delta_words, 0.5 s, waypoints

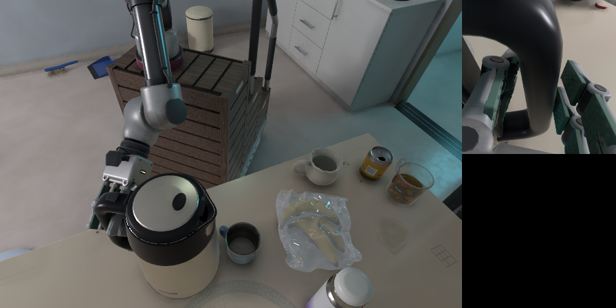R -238 535 272, -24 46 -85, -90 23 38, 41. Camera 701, 2 75 66, 100 -2 0

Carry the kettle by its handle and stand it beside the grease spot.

R left 1 up 3 near 8 tipnear 1 cw 1 tipright 3 close 10
